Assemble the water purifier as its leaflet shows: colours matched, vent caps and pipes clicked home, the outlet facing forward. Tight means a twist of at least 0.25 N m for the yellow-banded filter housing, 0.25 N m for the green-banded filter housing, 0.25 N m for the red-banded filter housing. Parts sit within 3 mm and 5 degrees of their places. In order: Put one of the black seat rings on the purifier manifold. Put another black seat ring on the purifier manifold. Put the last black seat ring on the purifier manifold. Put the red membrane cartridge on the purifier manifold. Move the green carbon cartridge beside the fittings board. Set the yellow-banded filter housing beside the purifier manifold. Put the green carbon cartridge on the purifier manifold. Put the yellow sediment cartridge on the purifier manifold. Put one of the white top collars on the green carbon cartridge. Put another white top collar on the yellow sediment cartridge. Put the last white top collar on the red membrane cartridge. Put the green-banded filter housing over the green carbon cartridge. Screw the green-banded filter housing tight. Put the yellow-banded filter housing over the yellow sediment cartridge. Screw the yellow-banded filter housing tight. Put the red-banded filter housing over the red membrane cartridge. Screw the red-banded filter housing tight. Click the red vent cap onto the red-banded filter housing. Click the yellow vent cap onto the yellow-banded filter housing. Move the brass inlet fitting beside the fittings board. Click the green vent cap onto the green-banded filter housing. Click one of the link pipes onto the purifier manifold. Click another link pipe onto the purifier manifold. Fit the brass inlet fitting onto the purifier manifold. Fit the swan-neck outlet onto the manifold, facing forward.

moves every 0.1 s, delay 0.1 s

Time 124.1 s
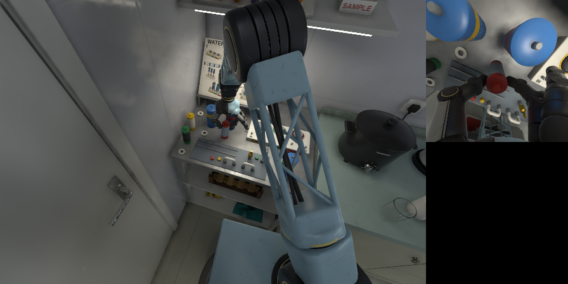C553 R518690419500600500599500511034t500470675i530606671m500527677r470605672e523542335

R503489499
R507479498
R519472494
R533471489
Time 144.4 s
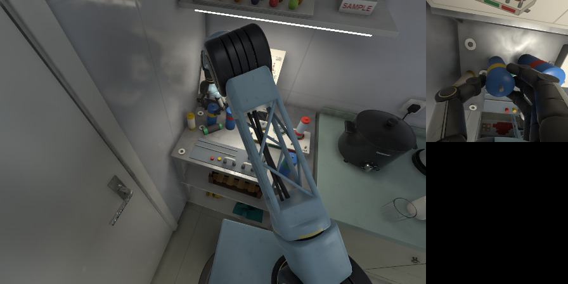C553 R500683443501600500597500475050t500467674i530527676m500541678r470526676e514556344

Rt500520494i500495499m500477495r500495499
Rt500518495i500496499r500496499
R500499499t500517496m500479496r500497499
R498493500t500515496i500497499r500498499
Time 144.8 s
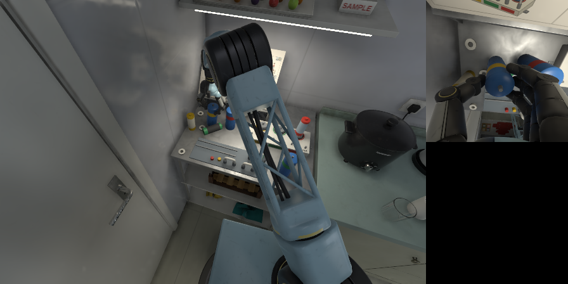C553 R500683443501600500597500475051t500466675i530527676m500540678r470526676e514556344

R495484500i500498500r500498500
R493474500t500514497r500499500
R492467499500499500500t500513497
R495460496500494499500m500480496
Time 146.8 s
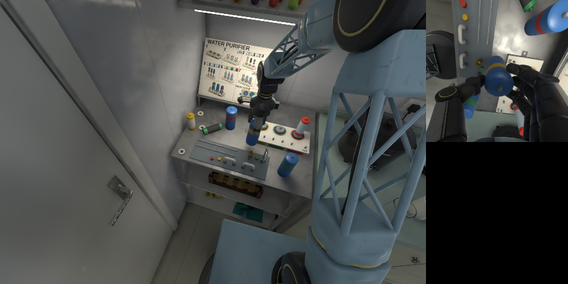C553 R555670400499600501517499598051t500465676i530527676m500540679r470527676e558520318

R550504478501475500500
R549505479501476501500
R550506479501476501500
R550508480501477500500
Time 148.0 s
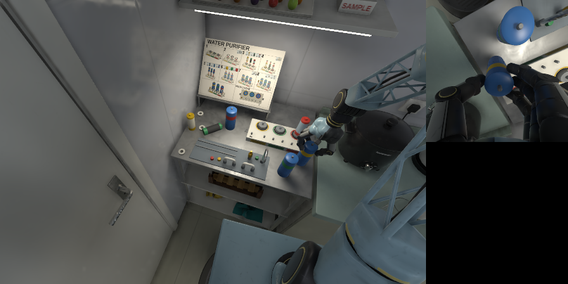C553 R614681377495600505430493571051t500465676i530527676m500540679r470527676e599520305

hold
hold
hold
R500500500500499500500
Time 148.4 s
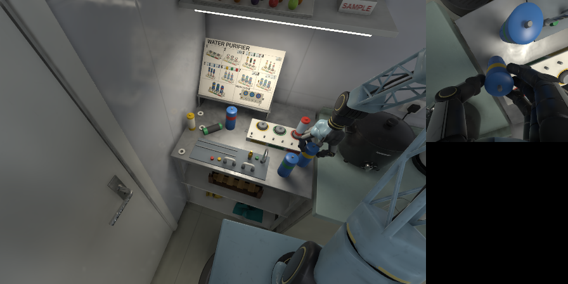C553 R615682376495600505429493570051t500465676i530527676m500540679r470527676e602521305

R500504502499499499500
R499508503499500498500
R499509503
R500507500
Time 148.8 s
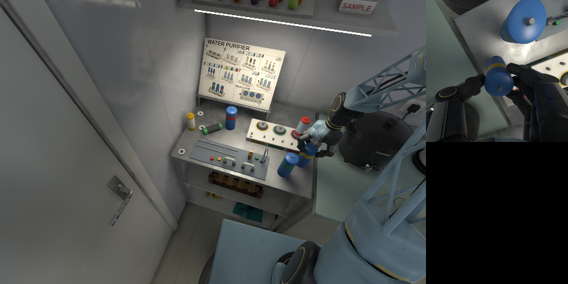C553 R615684377497600504429495570051t500465676i530527676m500540679r470527676e601522307

hold
R500501500
hold
hold
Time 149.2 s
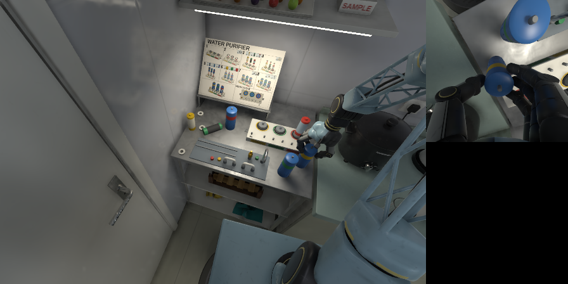C553 R615686377497600504429495570051t500465676i530527676m500540678r470527676e602523309

R500501500
R500503500
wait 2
Rt500509498m500486497
Rt500503499m500495499r500499500
Rt500499500i500501500m500500501r500501500
Rm500501500
Rt500499500i500502500r500502500
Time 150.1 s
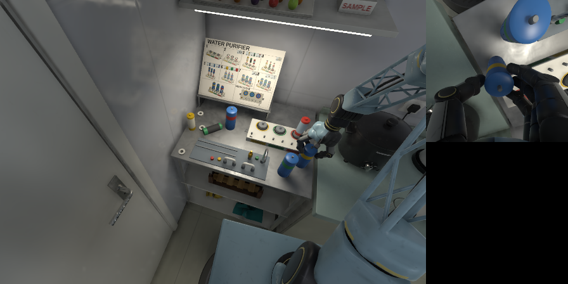C553 R615686377497600504429495570054t500464675i530528676m500541679r470527676e602523309

Rt500499500m500501500r500502500
Rt500497500i500504500m500502500r500504500
Rt500492500i500510501m500506500r500510501
Rt500489500i500514501m500509499r500514501
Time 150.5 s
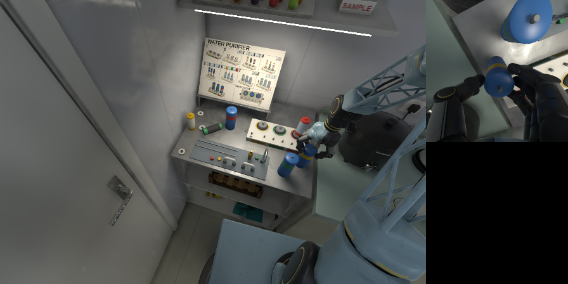C553 R615686377497600504429495570057t500462675i530531676m500543679r470530676e602523309

Rt500491500i500512501m500506499r500512501
Rm500502500r500508501
Rt500498500m500499500
R500499500m500498500
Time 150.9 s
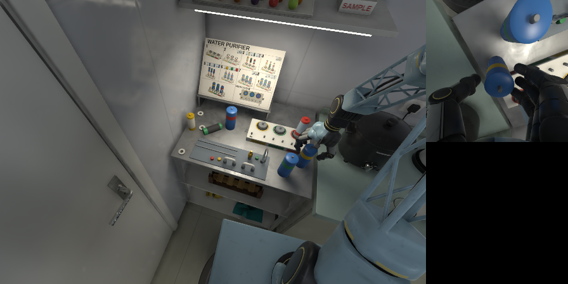C553 R615686377497600504429495570073t500453675i530543677m500549678r470543678e602523309

R500494500m500497500r500501500
R500487500i500501501m500497500
R500480500m500497500
R500478500
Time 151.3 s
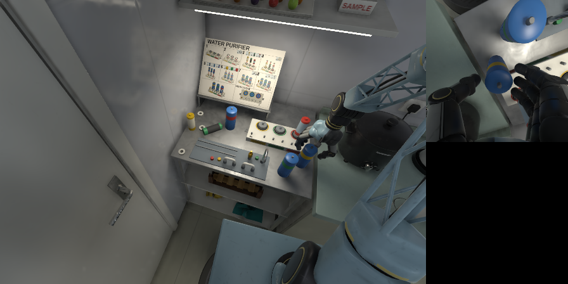C553 R615683377497600504429495570070t500453675i530545678m500547678r470545678e601522307

R500481500
R500486500
R500493500
hold
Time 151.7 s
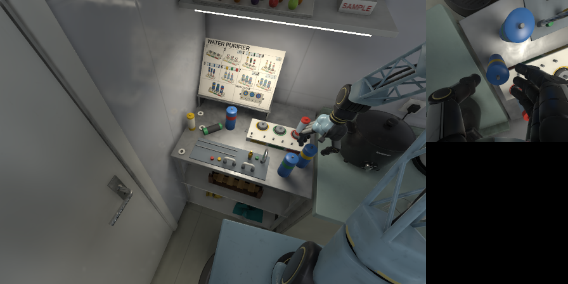C553 R615675377497600504429495570069t500453675i530545678m500545678r470545678e598518302

hold
R494492502500496499500t500502500i500498500m500498500r500498500
R485484504500490499500t500505500i500495500m500495500r500495500
R471484506500481498500i500495500
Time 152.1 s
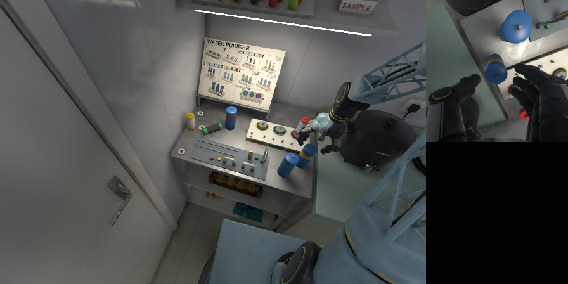C553 R613673378497600504426495567068t500453675i530544678m500545678r470544678e597517301

R460488510501473497500t500505500i500495500m500495500r500495500
R452493512501469497500t500500501i500499500m500499500r500499500
R448496511500468497500t500508499i500496499m500496499r500496499
R449498512500467497500t500501500i500498500m500499500r500498500
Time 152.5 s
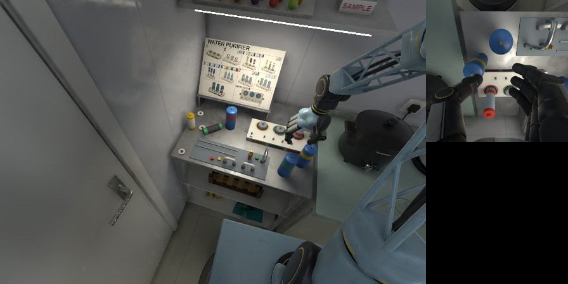C553 R595668382500600504405499531060t500457676i530540678m500540678r470540678e591514300

R450499513500467497500t500503500i500498500m500498500r500498500
R450500514500467497500t500510498i500494499m500494499r500494499
R451501515499467497500t500500501i500499500m500499500r500500501
R452501517499468497500t500498500i500501500r500501500
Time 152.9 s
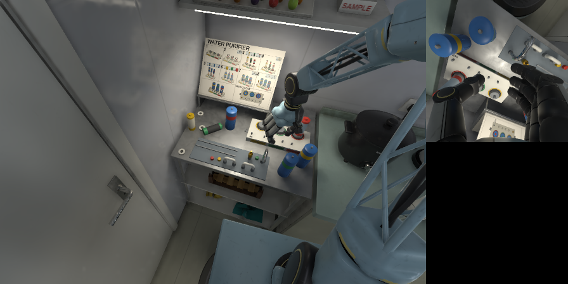C553 R573668387503600505402504481049t500464675i530535678m500536677r470535677e586515304

R453500520499468497500
R454500522499467497500
R455500523499467497500t500499500
R456501525499467497500
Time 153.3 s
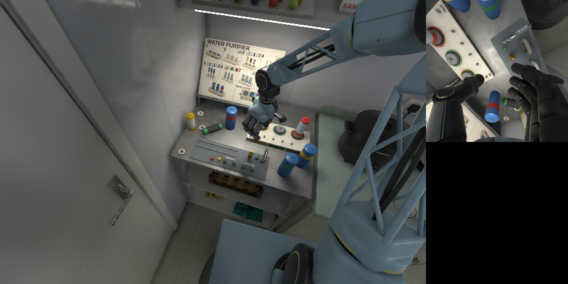C553 R552668396506600505424508436054t500460676i530537678m500537678r470537678e582520314

R457501527498467497500
R458501530498468496500
R459501532498468496500
R459503532498468497500
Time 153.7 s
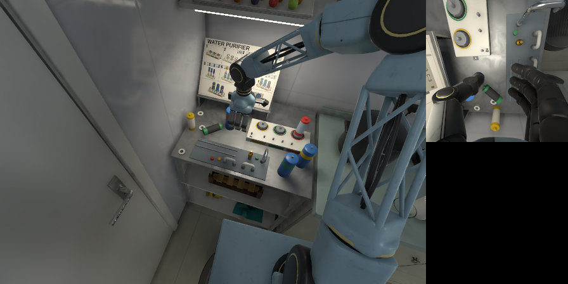C553 R533668408509599505465508407054t500460676i530537678m500537678r470537678e579528327

R460506533498468497500
R463513533498468497500
R464521531497470497500
R469531527498475497500
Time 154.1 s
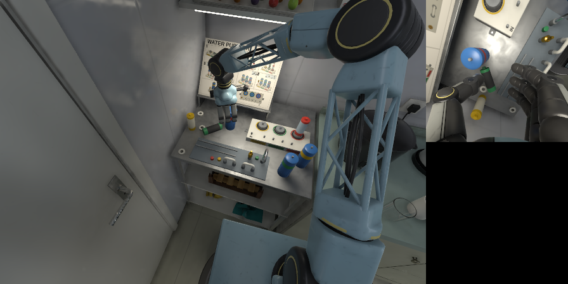C553 R516672423512599505514504401054t500460676i530537678m500537678r470538678e574542342

R474539522499479497500
R482544514500486498500
R490544508500492500500
R497535504501496500500
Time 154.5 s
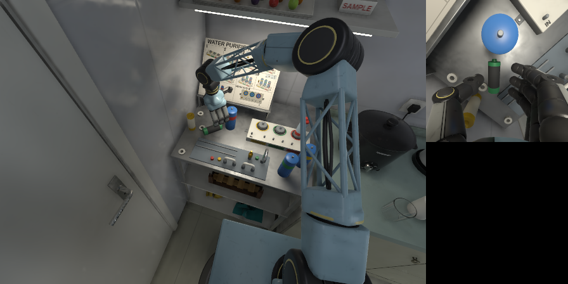C553 R506690431514599505540499408054t500460676i530537678m500537678r470537678e566559356

R499524501
R500512499
hold
hold
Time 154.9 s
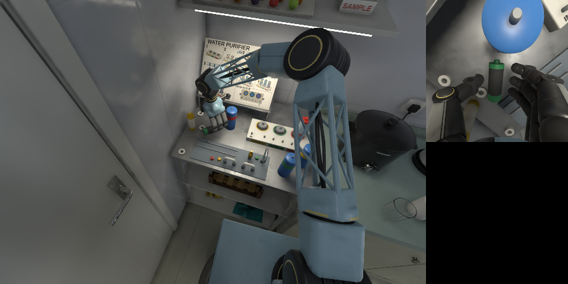C553 R506699432514599506543500409054t500460676i530537678m500537678r470538678e563565360

hold
R500508500500501501500
R501517500500502501500
R501522500
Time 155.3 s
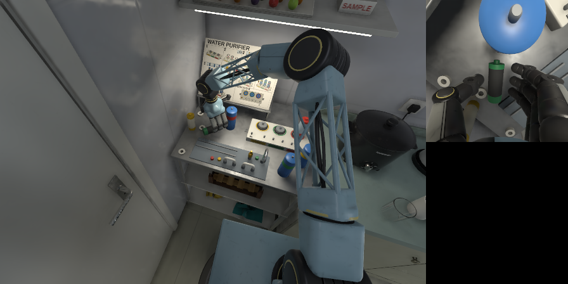C553 R506701432513599506541500409054t500460676i530537678m500537678r470538678e564566360

R500522500
R500517500500500500500
R501512500
hold
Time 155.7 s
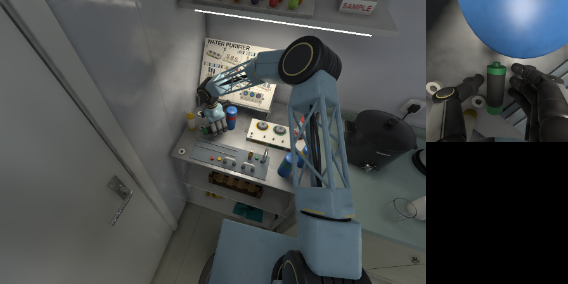C553 R506709432513599506541500409054t500460676i530537678m500537678r470538678e562571362

R500501499
hold
R500500500
Rt500501500i500498500m500499500r500499500
Rt500505500i500495500m500495500r500495500
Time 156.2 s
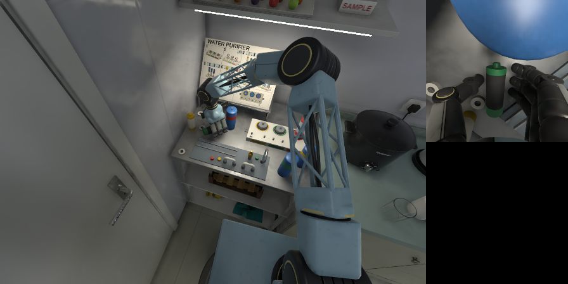C553 R506710432513599506541500409054t500460676i530537678m500537678r470537678e562572363

Rt500508500i500492500m500492500r500492500
Rt500511500i500490500m500489500r500489500
Rt500502500i500499500m500499500r500499500
Rt500508498i500496499m500497499r500497499
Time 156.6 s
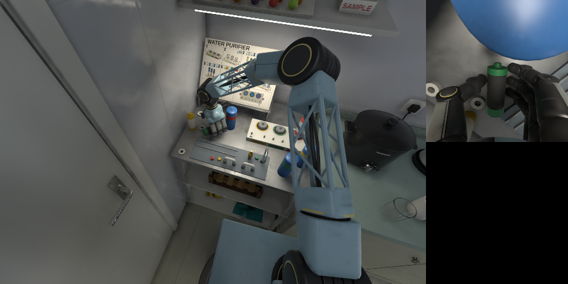C553 R506710432513599506541500409038t500468676i530529678m500529678r470529678e562572363

Rt500514496i500493498m500494498r500494498
Rt500518494i500490497m500491498r500491498
R500499500m500491498
R500494500t500517495i500489498m500490498r500490498
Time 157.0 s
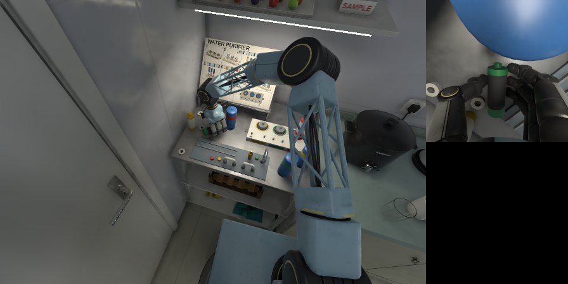C553 R506710432513599506541500409036t500470675i530529678m500529677r470529677e562572363

R500490500
hold
R500498499
R500500500
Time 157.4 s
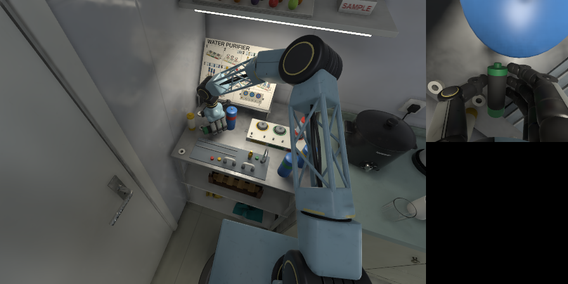C553 R506708432513599506541500409035t500470675i530528678m500529678r470528678e562570362

hold
R501497500
R501489500e505496498
R500478500
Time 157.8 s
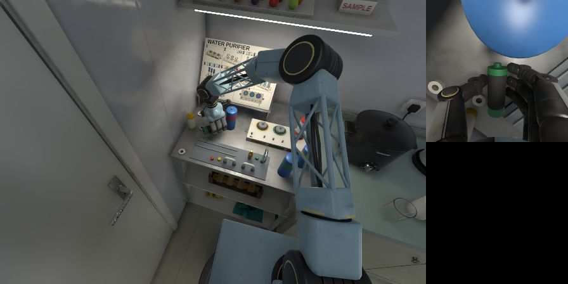C553 R506707432513599506541500409035t500470675i530528678m500529678r470528678e562570362

R500464500
R499454500
R501449499
R503447500500500499500
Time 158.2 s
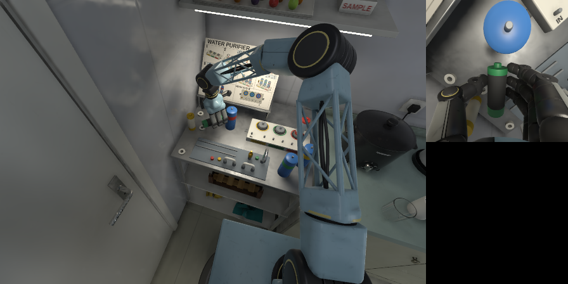C553 R506690432513599507541501409035t500470675i530528678m500529678r470528678e565563358

R506447500501500497500
R510449499502500494500
R520455497505499490500
R530464496508499485500e492471477
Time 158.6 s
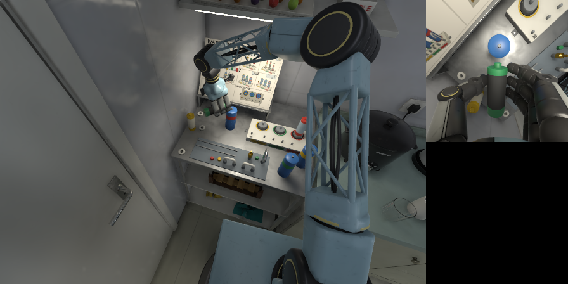C553 R510668431519598510541501409035t500470675i530528678m500529678r470528678e565550350

R540479495510499480500
R546495495511499477500
R548506494512499476500
R549512494513498475500
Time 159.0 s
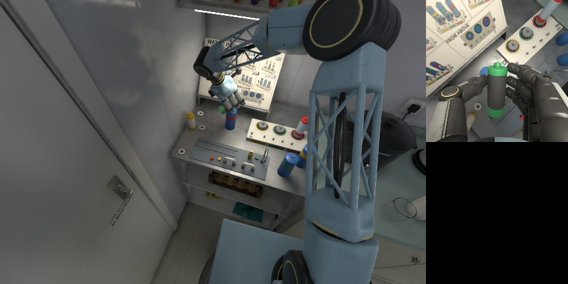C553 R528661430546585525543503410035t500470675i530528678m500529678r470528678e561539340

R550515494513498475500
R549515494512499475500e479511510
R549515494512499475500e481519516
R550516494513499475500e481525520
